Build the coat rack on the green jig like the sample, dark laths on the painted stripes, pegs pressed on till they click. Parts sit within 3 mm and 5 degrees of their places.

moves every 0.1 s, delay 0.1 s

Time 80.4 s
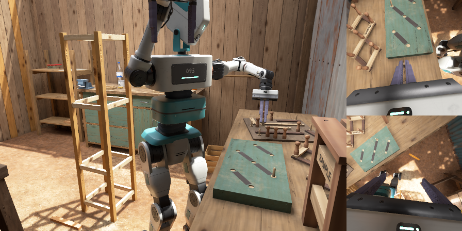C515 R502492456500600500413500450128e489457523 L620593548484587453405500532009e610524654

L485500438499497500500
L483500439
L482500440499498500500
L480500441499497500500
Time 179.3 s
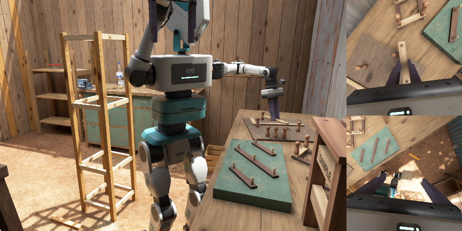C515 R502492456500600500413500450128e489456523 L645596570512597477410500456025e609530655

L470500464499526501500e524498477
L469500465500526501500e525499475
L468500466500527500500
L467500466499527500500
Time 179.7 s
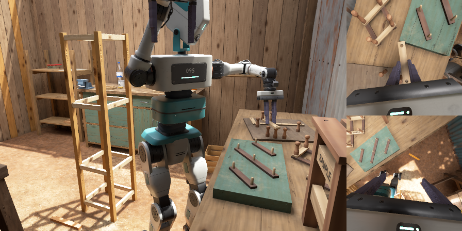C515 R502492456500600500413500450128e489456523 L631596554501597475400500495025e620529646

L466499467499526501500
L466499469500526500500
L466500470500526500500
L465500470500527501500
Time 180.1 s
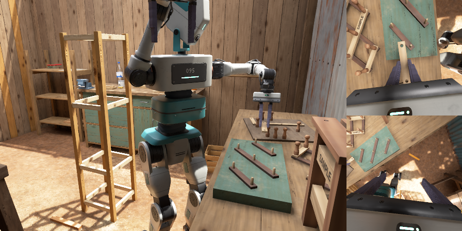C515 R502492456500600500413500450128e489456523 L617596540491597476406500535025e631527630

L464500470499527501500
L464500472499526500500
L467502475499523500500e508497454
L471505479500520500500e506496459
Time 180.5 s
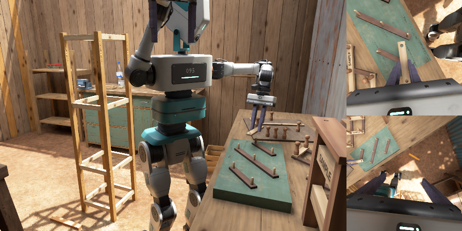C515 R502492456500600500413500450128e489456523 L601596527482597482428500569025e639527610

L480511486500514500500
L488516492500508501500
L495511497499503501500
L499504499
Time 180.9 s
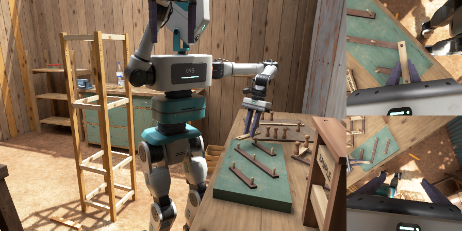C515 R502492456500600500413500450128e489456523 L592601520478597487445499584025e640527596

hold
hold
L500504500
L500508500
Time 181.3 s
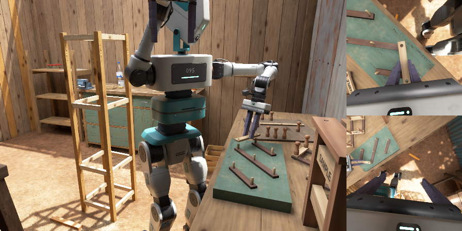C515 R502492456500600500413500450128e489456523 L592602520478597486446500584025e640527596

L500509500
L500507500
L500507500
L500508500
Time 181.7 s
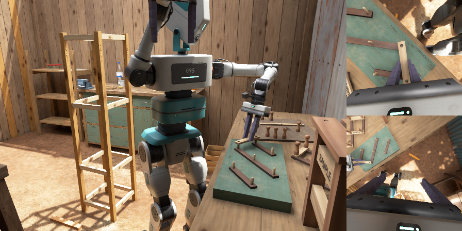C515 R502492456500600500413500450128e489456523 L592605520478597486446500584025e640528595

L500511500
L501512500
L501510500
L500507500
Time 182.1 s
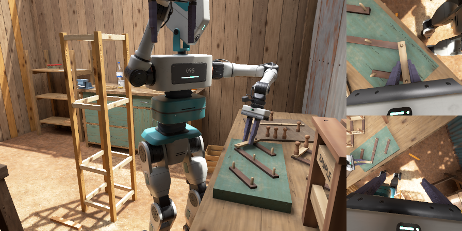C515 R502492456500600500413500450128e489456523 L592609520478597486445500584025e640530595

L499504500
hold
hold
hold
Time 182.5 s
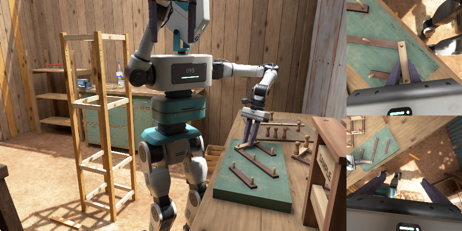C515 R502492456500600500413500450128e489456523 L592611520478597486446500584025e640531595

L500501500500500500515
hold
hold
hold
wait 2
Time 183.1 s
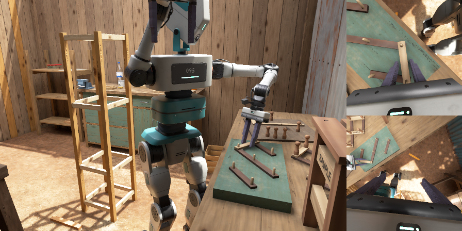C515 R502492456500600500413500450128e489456523 L592612520478597486446500584040e640531595

L500492500
L500479500
L509470503
L525470508500498501500
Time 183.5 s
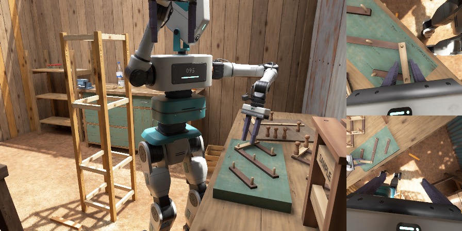C515 R502492456500600500413500450128e489456523 L592606520478597486446500584040e640529595

L540476514499495502500
L552485520499494502500
L557492524499494502500
L557497526499493502500
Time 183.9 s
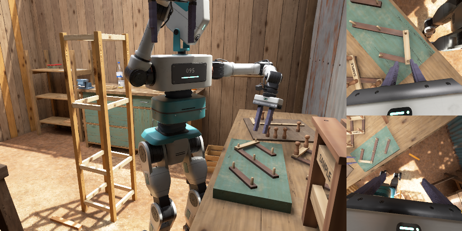C515 R502492456500600500413500450128e489456523 L611596527477596482440500580040e638527610

L556499529498492502500
L555500531498492502500
L553500534498492502500
L551500537498492502500
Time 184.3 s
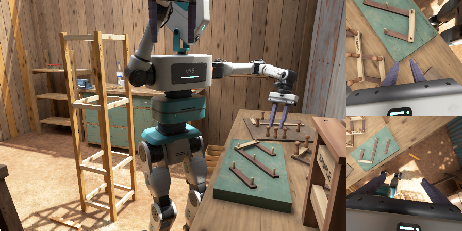C515 R502492456500600500413500450128e489456523 L635596540476594477431500572040e633527627

L548500541498491502500e486503524
Re500501500 L544500545498491502500e485505523
L539499549498491502500
L535499552497490502500
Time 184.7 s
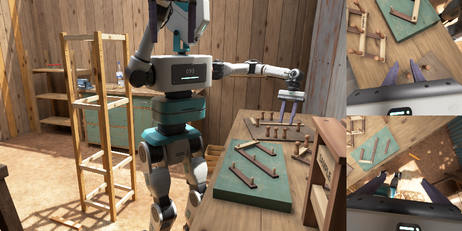C515 R502492456500600500413500450128e489457523 L655595559476592470422500563040e626528638

L528501556497489502500
L522500558497490502500
L515500560497490501500e477506523
L508500561497490501500
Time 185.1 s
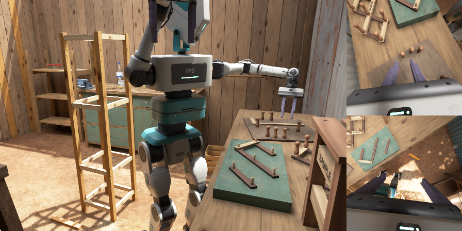C515 R502492456500600500413500450128e489456523 L666595584478589461413500550040e618528647

L502500562497491502500
L496499562497491502500
L490499561497491501500e469504521
L486500561498491501500e469505519
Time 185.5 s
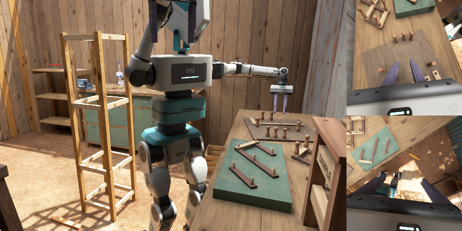C515 R502492456500600500413500450128e489456523 L666595611482587453407500537040e607530657

L482500559498492501500e471503516
L479499558498493501500e471501514
Re500499501 L476501557497493501500
L473502556497493501500
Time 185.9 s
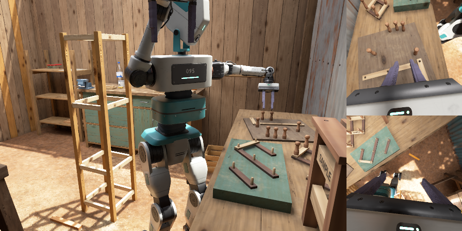C515 R502492456500600500413500450128e489457523 L658595637487584448403501525040e593532664

L473505552498494501500
L475508546499495501500
L480512534499496501500
L487517522499497501500
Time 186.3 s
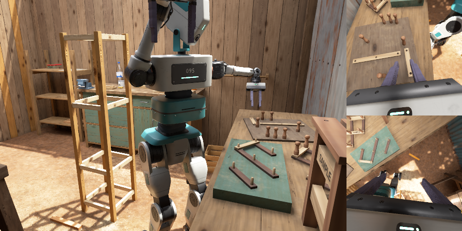C515 R502492456500600500413500450128e489456523 L646597658491582444401501516040e583532668

L493516511
L497508504
hold
hold
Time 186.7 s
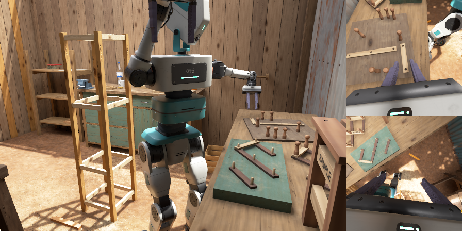C515 R502492456500600500413500450128e489456523 L643602662492582443401500514040e582535668

L499515490e495511500
L498529481
L498534477
L498532478
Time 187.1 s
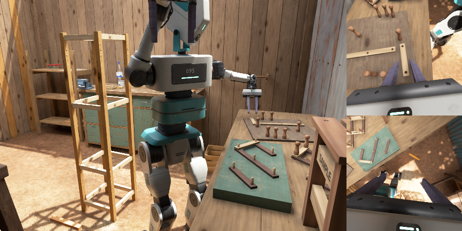C515 R502492456500600500413500450128e489457523 L643610657492582443401500514040e580539668

L498525482
L498517488
L499509494
hold
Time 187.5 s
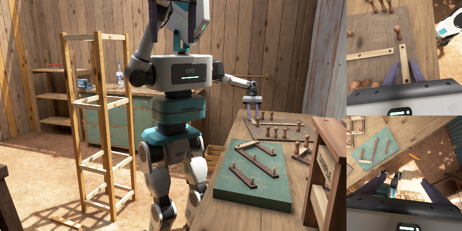C515 R502492456500600500413500450128e489457523 L642620650492582443401500515040e579544667

hold
L500499501500500500460
hold
L500500500
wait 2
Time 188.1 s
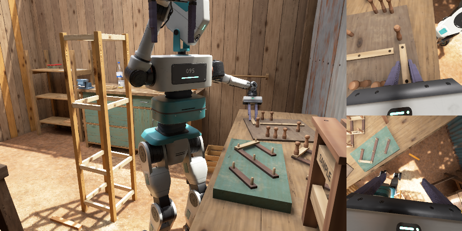C515 R502492456500600500413500450128e489457523 L642620650492582443401500514030e578544667

hold
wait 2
L500486500
L500470500
L500457499
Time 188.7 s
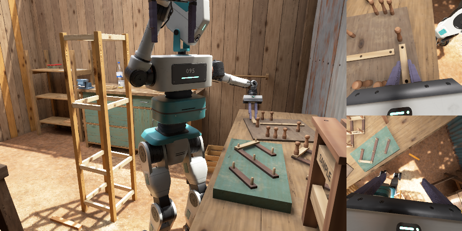C515 R502492456500600500413500450128e489457523 L642616650492582443401500514025e578543668

L503451494e497479504
L516459478500502500500e510485500
L529472460499504500500e525492495
L536485449499504500500e536498491
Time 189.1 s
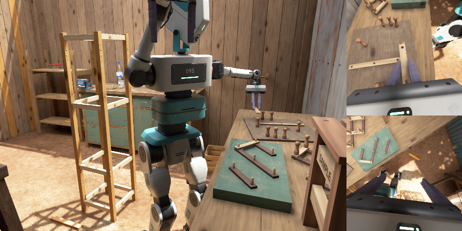C515 R502492456500600500413500450128e489457523 L647598644491582444401500516025e578535669

L537493447500504500500
L535496446500505500500
L533498445499505500500
L532500444499505499500
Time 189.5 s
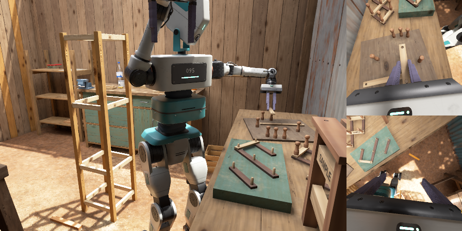C515 R502492456500600500413500450128e489456523 L660595624486582445403499523025e595533664

L530500443500505499500e540502474
L528500442500505499500
L526500441500505499500
L523500440500505500500
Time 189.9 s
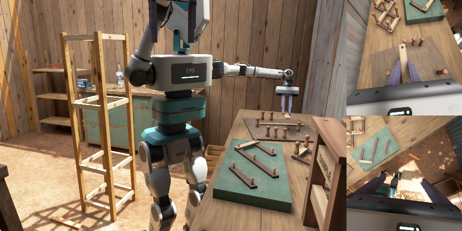C515 R502492456500600500413500450128e489456523 L675595596482582446405500532025e613533652

L520500439500506500500
L517500438500506499500
L513500437500506499500
L508500437500506499500
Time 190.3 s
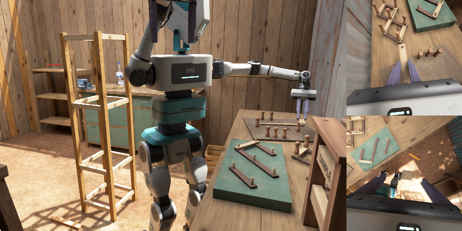C515 R502492456500600500413500450128e489456523 L683595569476582448408499540025e629529634

L505500436500506499500
L500499436500507499500
L494500436499507500500
Re500501500 L488500437499507500500e508497452
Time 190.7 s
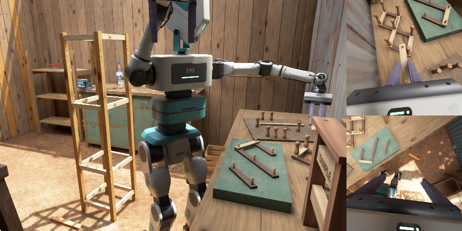C515 R502492456500600500413500450128e489456523 L685595540471582451413500550025e638527612

L484500438500507499500
L479498440500507499500
L473500442500507500500
L468500444499507500500
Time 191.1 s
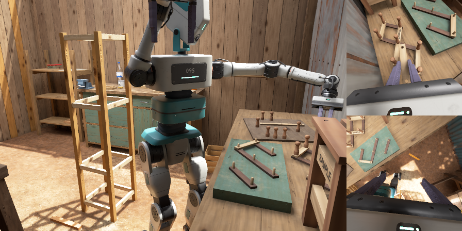C515 R502492456500600500413500450128e489456523 L677595514466582454419500559025e640526591

L464500446499507500500
L460500450500507500500
L457500452500506500500e493496472
L453500455500506500500e493495475
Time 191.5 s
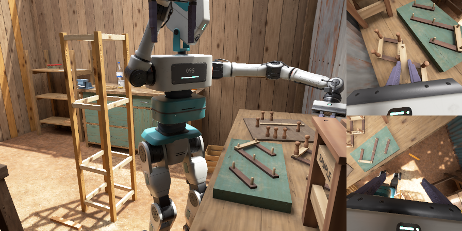C515 R502492456500600500413500450128e489456523 L660595490461582458426500567025e639527576

L451499458499506500500e493495476
L450499460499506500500
L448499462500506500500
L446500464500505500500
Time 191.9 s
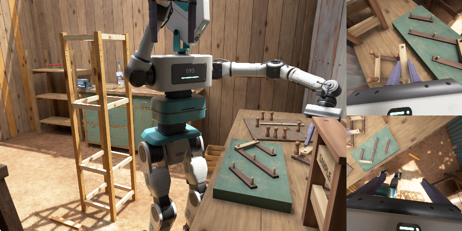C515 R502492456500600500413500450128e489456523 L639595472458582462433500574025e635525565

L444500466500505500500
L444500468499505500500
L443500469499505500500
L442500471500505500500e481498473
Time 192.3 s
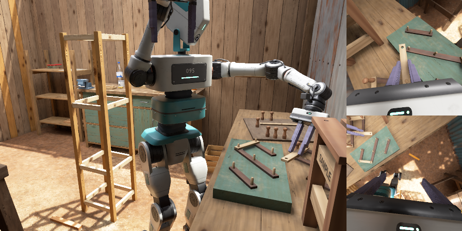C515 R502492456500600500413500450128e489456523 L615595457455582465439500579025e630524554

L442500473500505500500e478496471
L447502477499504501500e480498476
L454505481499503501500
L468511487500502500500
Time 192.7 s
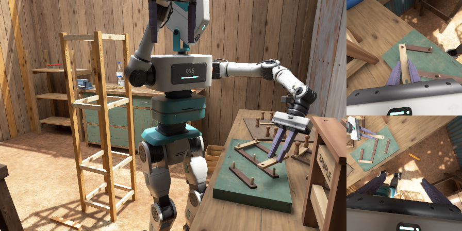C515 R502492456500600500413500450128e489456523 L590596446452582468444500583025e621523542

L482516493
L493512497500501500500
hold
hold
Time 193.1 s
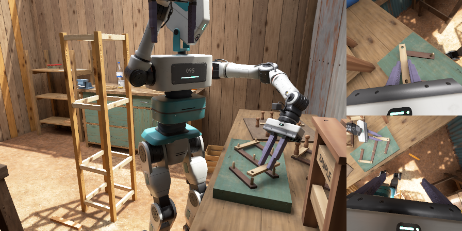C515 R502492456500600500413500450128e489456523 L583601443452582469446500584025e616526537

hold
L500504501
L500508501
L500509501
L500507500
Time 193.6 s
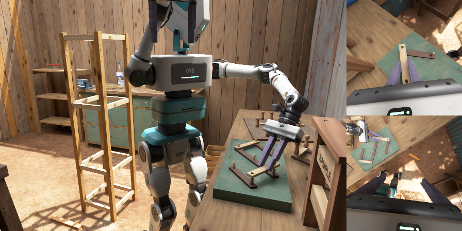C515 R502492456500600500413500450128e489456523 L583602443452582469446500584025e616527536

L500507500
L500508500
L500511500
L500512500
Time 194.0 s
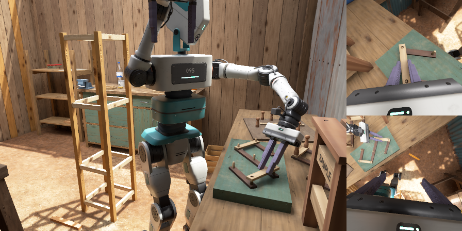C515 R502492456500600500413500450128e489456523 L583606443452582469446500584025e615529536

L500510500
L500507500
L500504500
hold
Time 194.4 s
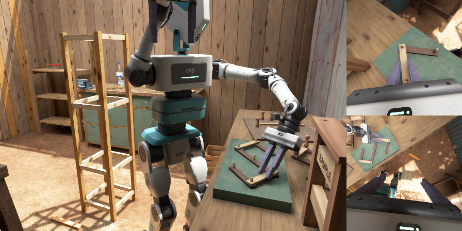C515 R502492456500600500413500450128e489456523 L583610443452582469446500584025e615532536

L500501500
hold
L500501500500500500515
hold
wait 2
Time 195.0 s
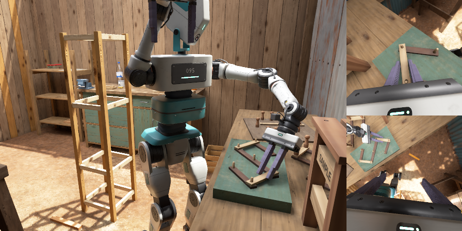C515 R502492456500600500413500450128e489456523 L583610443452582469446500584039e615532536

L500498500
L500486500
L502472502500499500500
L508466513500495499500
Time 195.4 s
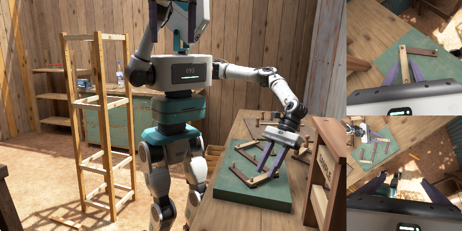C515 R502492456500600500413500450128e489456523 L583606443452582469446500584040e615531536

L516469528501489498500
L524479543502483498500e533459547
L529490552502480498500e529460554
L530498557503479499500e526473559
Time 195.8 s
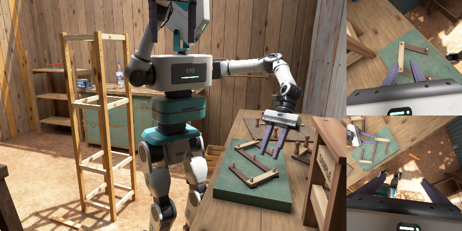C515 R502492456500600500413500450128e489456523 L592595457462584461430501572040e626516550

L530501559504479499500e524491562
L530502559504479499500e521504565
L530501558503478499500e517516568
L531501558504478499500e511523568
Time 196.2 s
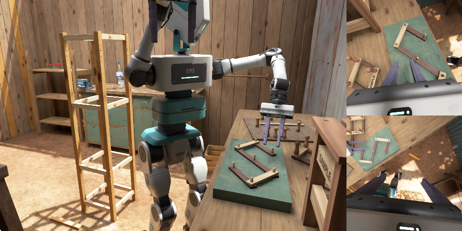C515 R502492456500600500413500450128e489456523 L605595482477586454411500546040e637510578

L533502558504478499500e503522566
L533502559504478499500e496522566
L533501560505478499500
L533502560505478499500
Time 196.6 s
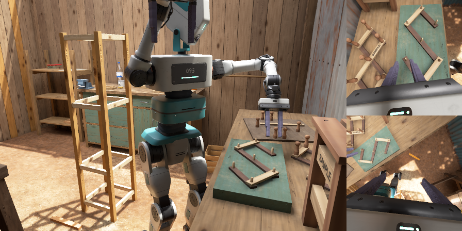C515 R502492456500600500413500450128e489456523 L618595508493588452401500514040e638519608

L533502560505478500500
L533502561505478500500
L533502561505478500500e466532550
L533502562505478500500e462532545
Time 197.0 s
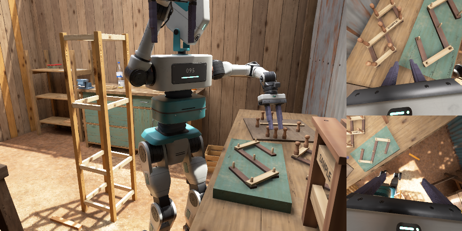C515 R502492456500600500413500450128e489456523 L631595533508590457402499481040e628531635

L533502562505478501500e461526539
L533502563505478501500e462519531
L533501564505477501500e464515525
L532501564505477502500e467511521
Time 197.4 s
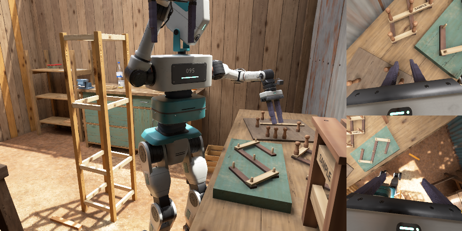C515 R502492456500600500413500450128e489456523 L645595559519592465414499450040e611543652

L532502564505478502500e471508517
L532501564504478502500e475505513
L531501564504477503500e480503510
L530501564504477503500e485501507
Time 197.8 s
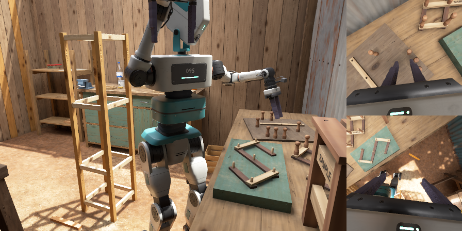C515 R502492456500600500413500450128e489457523 L656596583525594475432499427040e597548660

L530500563503478502500e488498506
L529500562503478502500e493497504
L528501561503478503500e498497502
L526505556502480503500e502497500
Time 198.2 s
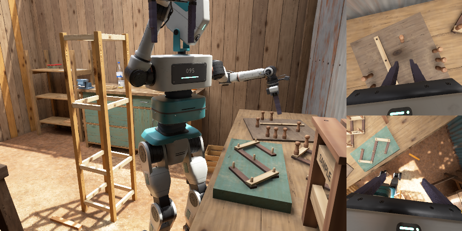C515 R502492456500600500413500450128e489456523 L668596610527595487460499408040e591548662

L522509547502483502500e503499499
L515515532502489501500e502500499
L509518518501494500500
L504512508501497500500
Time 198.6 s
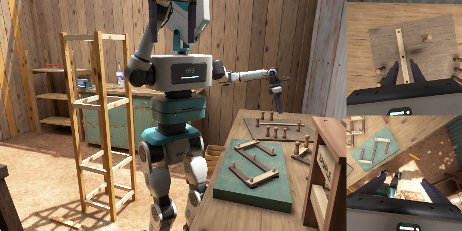C515 R502492456500600500413500450128e489456523 L678601630525597496484500401040e592548662

L501504502
hold
hold
L505515498
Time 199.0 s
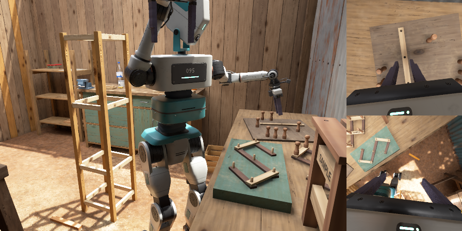C515 R502492456500600500413500450128e489456523 L678603631525597497486500401040e592548662

L509529497
L510534497e505509495
L508532498e505511494
L506525498
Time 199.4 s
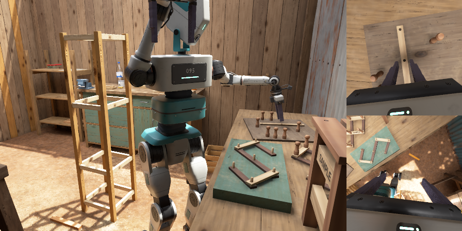C515 R502492456500600500413500450128e489456523 L682615631525597497486500401040e594550660

L505517499
hold
L501502500
hold
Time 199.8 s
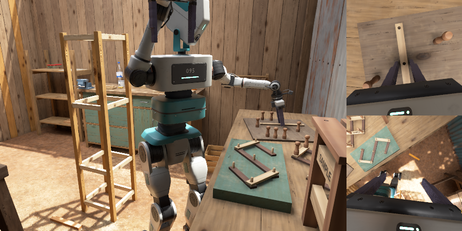C515 R502492456500600500413500450128e489456523 L684621630525597497486500401040e596552659

L499500500500500500460
hold
hold
hold
hold
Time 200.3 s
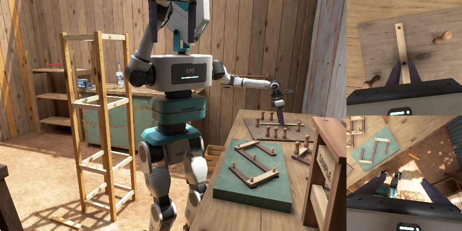C515 R502492456500600500413500450128e489456523 L683621630525597497486500401025e596552659

hold
L500486500
L500469500e500494502
L500455499500501500500e502491502
L497450494500503500500e501489503
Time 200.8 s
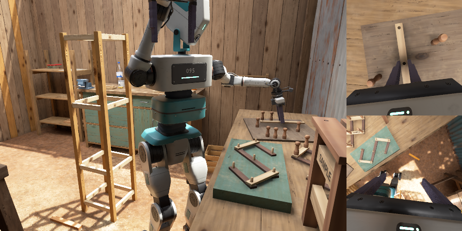C515 R502492456500600500413500450128e489456523 L683615630526597497486500401025e596550659

L485458475500511500500e500491503
L473471456500520500500e498496502
L466485446500525500500e498500501
L464495442499527501500e502500499
